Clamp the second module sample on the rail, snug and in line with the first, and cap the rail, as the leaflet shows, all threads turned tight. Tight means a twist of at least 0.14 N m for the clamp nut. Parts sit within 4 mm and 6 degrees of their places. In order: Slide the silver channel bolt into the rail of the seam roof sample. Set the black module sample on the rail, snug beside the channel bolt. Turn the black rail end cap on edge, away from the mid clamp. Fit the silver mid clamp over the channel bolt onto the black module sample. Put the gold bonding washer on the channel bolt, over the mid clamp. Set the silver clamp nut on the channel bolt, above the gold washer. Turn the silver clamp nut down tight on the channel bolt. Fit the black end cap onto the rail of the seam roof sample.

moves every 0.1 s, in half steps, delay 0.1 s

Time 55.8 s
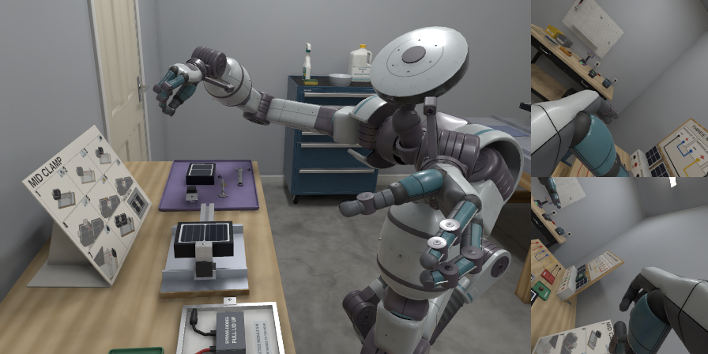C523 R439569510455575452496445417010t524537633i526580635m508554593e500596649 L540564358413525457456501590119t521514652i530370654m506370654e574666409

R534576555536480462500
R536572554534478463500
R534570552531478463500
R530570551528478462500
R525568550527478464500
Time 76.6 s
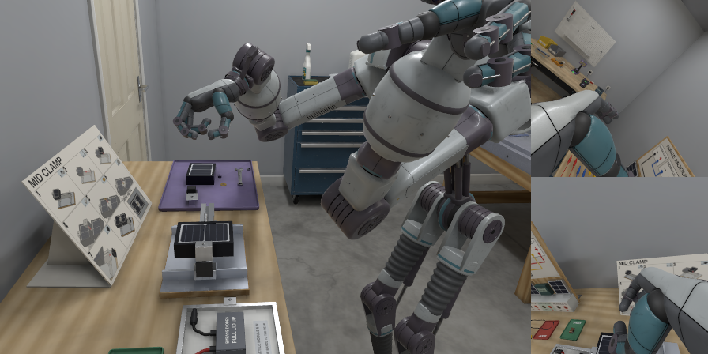C523 R468572474503573432400501498009t524537633i526579635m509554593e509599607 L540511357413525458456501590119t521514652i530370654m506370654e554601451

R500494524 L504498502
R495496549
R487508577
R484522595
R482530605501498502500e541496612
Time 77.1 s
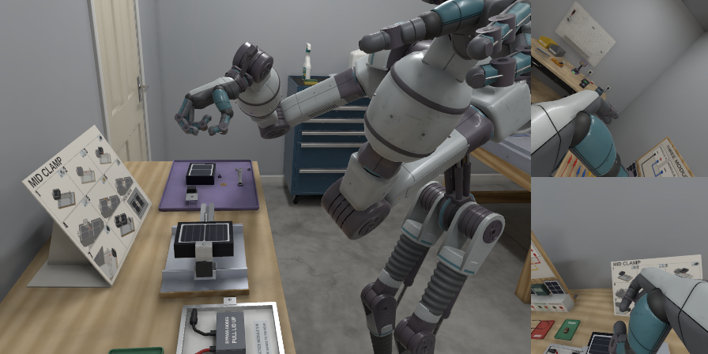C523 R466574488502573432400501498009t524537633i526579635m509554593e513600621 L540511358413525458457501590119t521514652i530370654m506370654e554602451

R485532605e545490614
R485532602e551486612
R485538600
R484536601
R484540601
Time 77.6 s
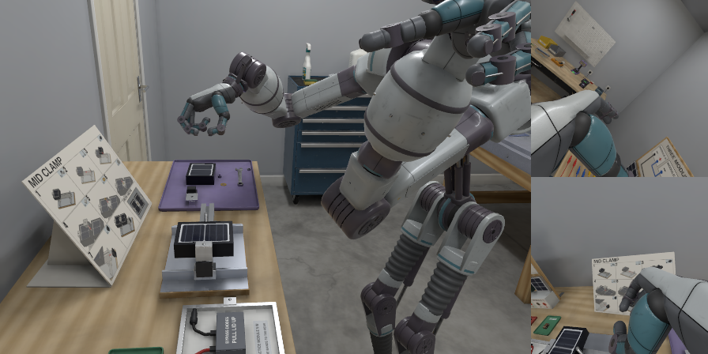C523 R462584515502573432400500497009t524537633i526579635m509554593e527596650 L540511358413524458457501590119t521514652i530370654m506370654e554602451

R484540601 L500498500
R485540600e565454597
R485540600
R484540601
R485544600500498500500
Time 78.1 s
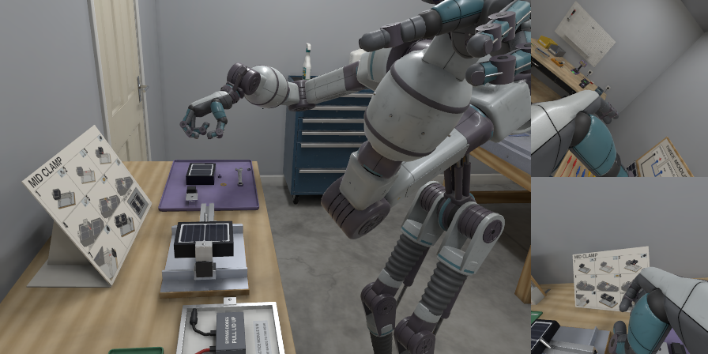C523 R458595541503573432400500497009t524537633i526579635m509554593e544584674 L540511358413524458457501590119t521514652i530370654m506370654e554601451

R485544600501498502500
R485544600e550404565
R484544598e541390557
R484544598
R485546597
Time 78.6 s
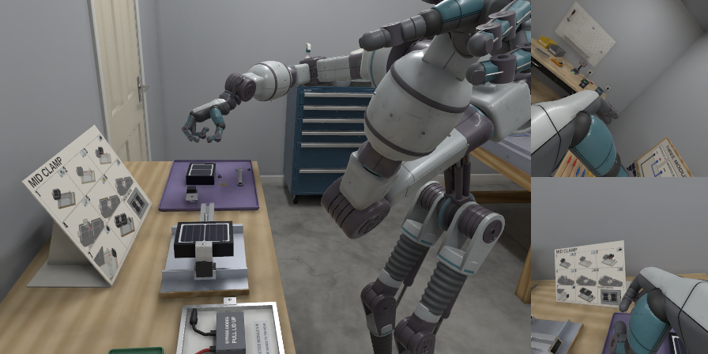C523 R454607567503574432400500496009t524537633i526579635m509554593e556559690 L540511358413525458457501590119t521514652i530370654m506370654e554602451

R485544597
R487546595
R486544585e498424501
R486540575501498502500e507468502 Le501498502
R489538570e510494505
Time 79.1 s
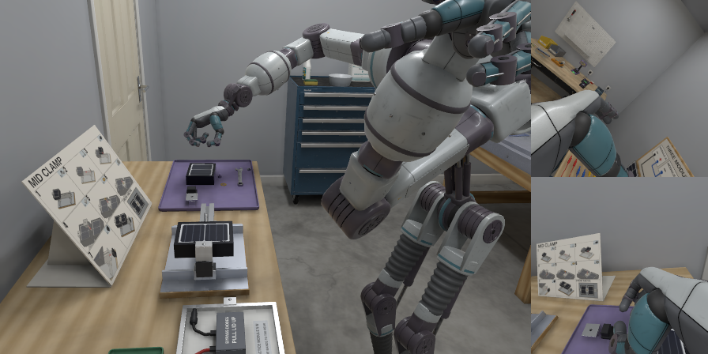C523 R451618590503574432400499495009t524537633i526579635m509554593e558534693 L541511357413524458456501590119t521514652i530370654m506370654e554601451

R490540569e511504507 Le499502498
R491536566
R494542563
R487530556
R495534541
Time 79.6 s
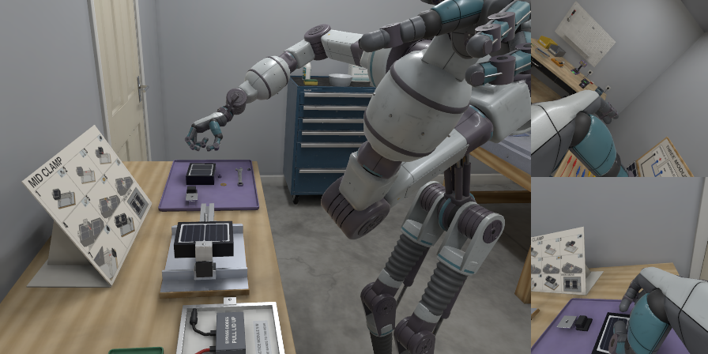C523 R448627606502574433400499495009t524537633i526579635m509554593e560537694 L540510358413524458456501590119t521514652i530370654m506370654e554601451

R498530523
R498514510
hold
R501500502
hold
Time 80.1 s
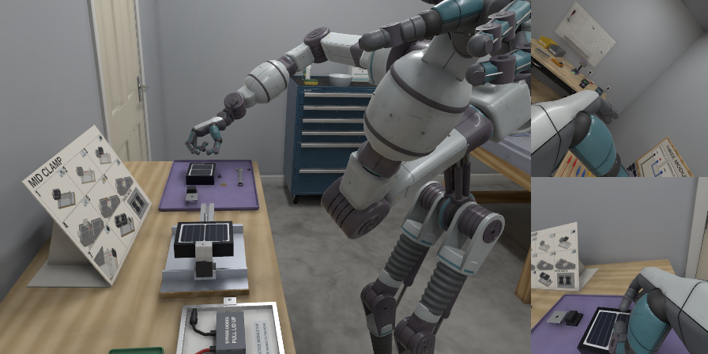C523 R447632609503574433400499495009t524537633i526579635m509554593e560539694 L540511358413524457456501590119t521514652i530370654m506370654e554601451

hold
Rt500500501i499502502m500500501
Rt500492509i499512512m499502514
Rt500475519i500531519m498515539
Rt500458518i503543515m497550556
Rt498459510i505536506m498565547
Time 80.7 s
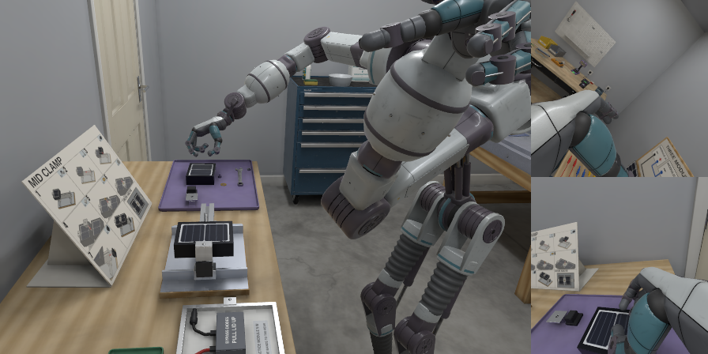C523 R447632609503574433400499495038t524522648i525601652m507560620e560539694 L540511358413524457456501590119t521514652i530370654m506370654e554601451

Rt498473501i504517500m499554522
Rt498488499i502507499m500534504
Rt499496499m500516499
hold
hold
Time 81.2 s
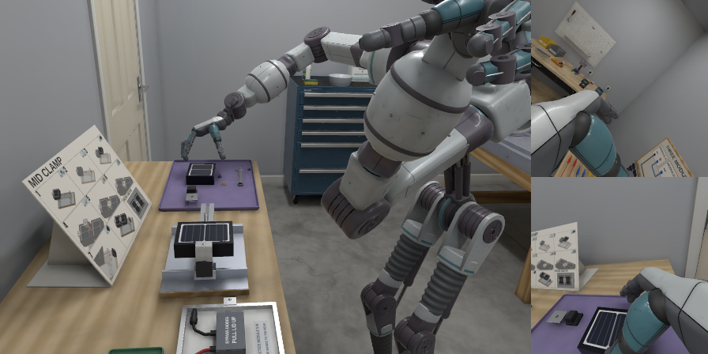C523 R447632609503574433400499495119t522487652i530628654m505629655e560539694 L540511358413524458456501590119t521514652i530370654m506370654e554601451

R498516489501498502500t499504501i500497500m500496500
R496530477i500496500
R497540471m500495500
R497538471t500504501i500504499m501500500
R501540473t500507502i500504499m500499500
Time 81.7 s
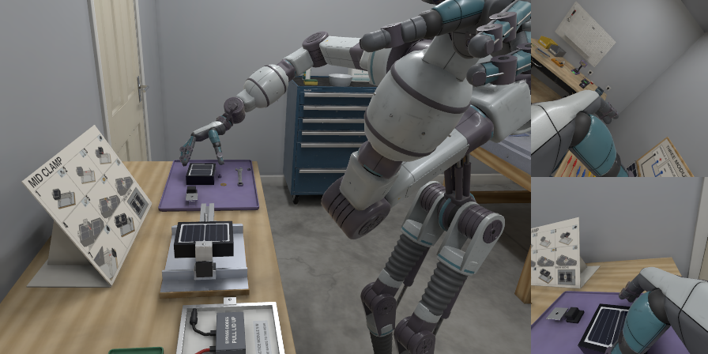C523 R447638605503574433400499494111t521491653i529619657m505625654e558546692 L540511358413524457456501590119t521514652i530370654m506370654e554601451

R502536477t500501500i501505498m500499500
R501524486t500501500i500503499m500499500
R500508494t500503500i500501500m500498500
Rt500498500m500499500
Ri500499500
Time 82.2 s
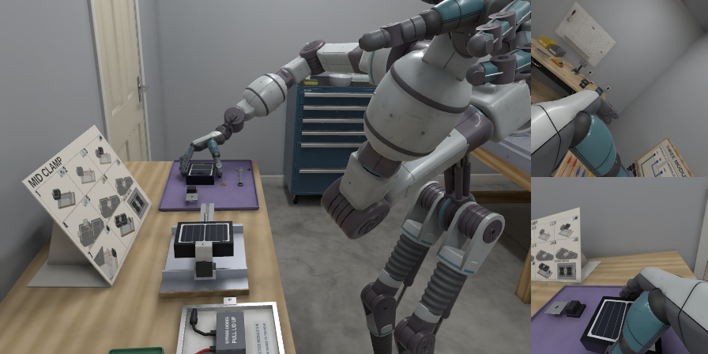C523 R447644601503574433400499494109t521496654i530625655m506624654e557551691 L540511358413524457456501590119t521514652i530370654m506370654e554601451

Rt500499499m500498500
Rt500503499i500498499m500495500
Ri500497500m500495500
Rt500504500i500496500m500495500
Rt500506500i500495500m500495500
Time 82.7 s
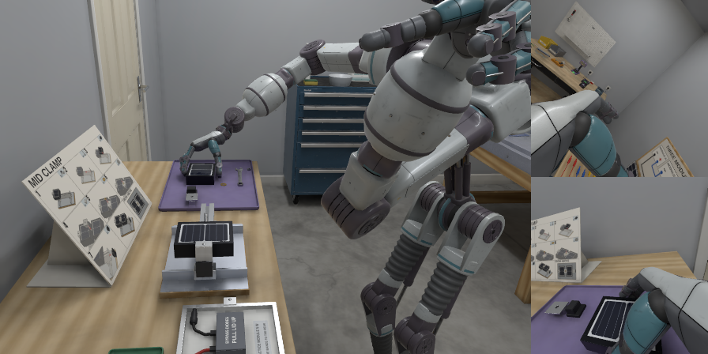C523 R447644601503574433400499494104t521496653i530622655m506620654e557551691 L540511358413524457456501590119t521514652i530370654m506370654e554601451

Rt500507500m500501500
Ri500496500m500501500
Rt500504501i500499500m500498500
Rt500513501i500492501m500494500
Rt501522501i500486502m500491500
Rt501525500i500484502m500491500
Rt501526500i500484501m500490500
hold
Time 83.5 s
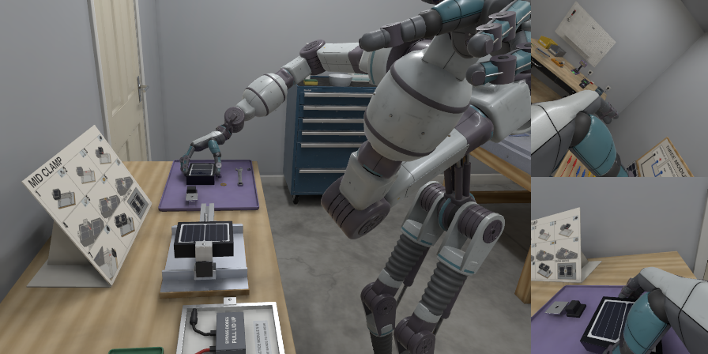C523 R447644601503574433400499494094t521502653i530616655m506617655e556551691 L540511358413524457456501590119t521514652i530370654m506370654e554601451

hold
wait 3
Re503510500
hold
R501502502e507510502
Re507510502
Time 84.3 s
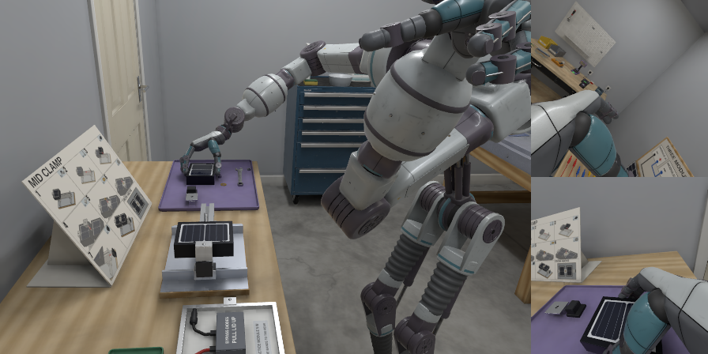C523 R447644601503574433400499494094t521502653i530616655m506617655e557553692 L540511358413524458456501590119t521514652i530370654m506370654e554601451

hold
R500500503e508508503
Re507514502
hold
Re506514500
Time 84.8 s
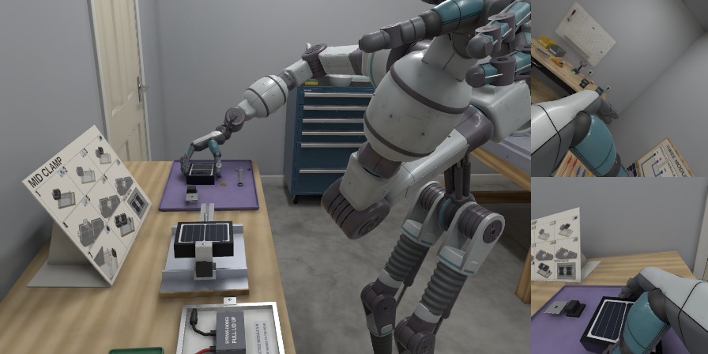C523 R447644601503574433400499494094t522502653i530616655m506617655e559555692 L540511358413524457456501590119t521514652i530370654m506370654e554601451

Re510518502
Re508520501
Re513520502
Re511522501
R501502502e514526501
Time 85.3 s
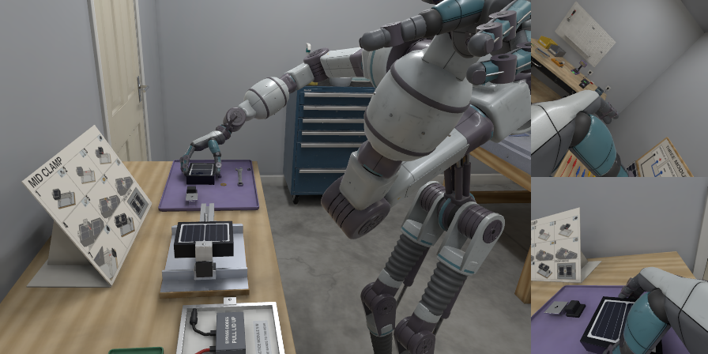C523 R447644601503574433400499494094t521502653i530616655m506617655e562560692 L540511358413524458456501590119t521514652i530370654m506370654e554601451

Re514526501
Re520534502
Re521538500
Re521544497
Re523546496
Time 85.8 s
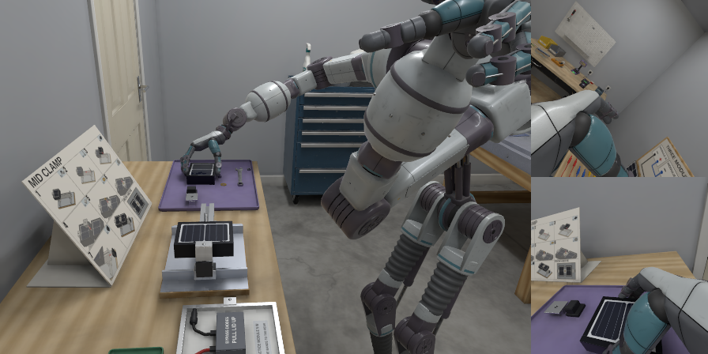C523 R447644601503574433400499494094t521502653i530616655m506617655e566569692 L540511358413524458456501590119t521514652i530370654m506370654e554601451

Re520550493
Re525554492
Rt502525500e525558489
R500502500e524560485
Re524562482
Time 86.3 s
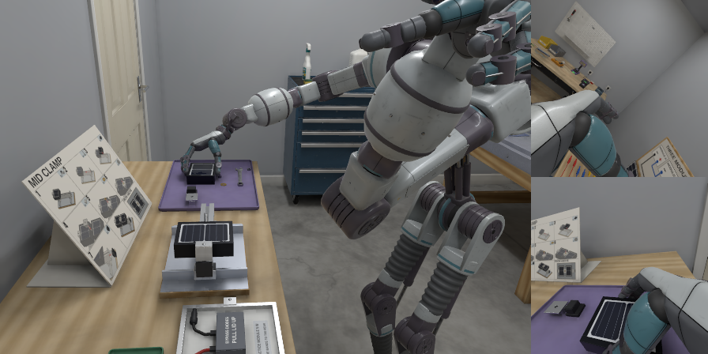C523 R447644601503574433400498494094t522502653i530616655m506617655e572583690 L540511358413524458456501590119t521514652i530370654m506370654e554601451

R500502500500502500500e524564479
Re522564476
Re519564473
Re516562470
Re515562466
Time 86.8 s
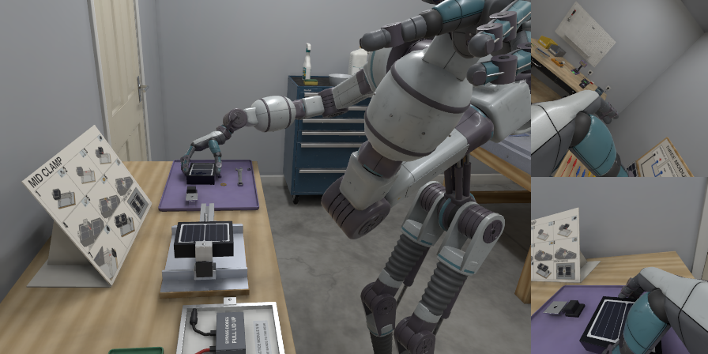C523 R447644601502574433400498495094t522502653i530616655m506617655e578600684 L541511358413525458456501590119t521514652i530370654m506370654e554601451

R502498499e512554468
R502492499e506528482
R500480494502502499500e502502499
R504462483500514500500e506488510
R511456470500526500500e515496508
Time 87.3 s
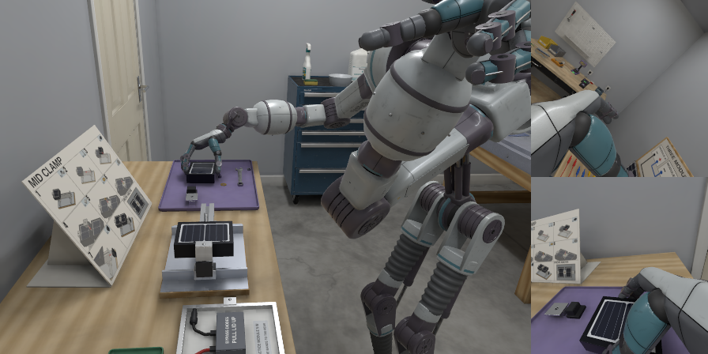C523 R447640600500575433400499499094t522502653i530616655m506617655e580606680 L540511358413524457456501590119t521514652i530370654m506370654e554601451

R515460453500534500500e521524490
R516462439500536500500e518558463
R517468425500538500500
R518468413500538500500
R520466401500540500500
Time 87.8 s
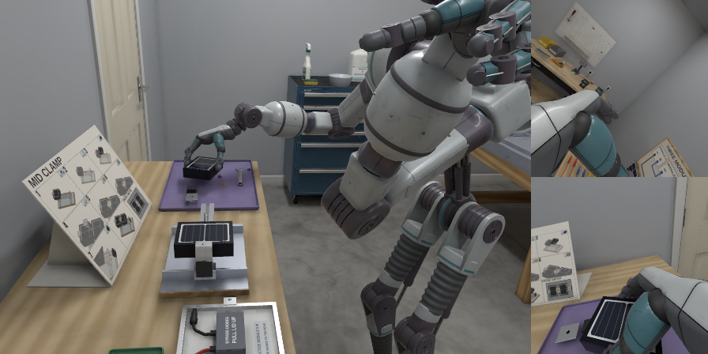C523 R451631584479574437405499531094t522502653i530616655m506617655e584621669 L540511358413524457456501590119t521514652i530370654m506370654e554601451

R522466394500538500500
R523466388500536500500
R522468384500536500500
R520472382502534499500
R522474381502534499500e447550353
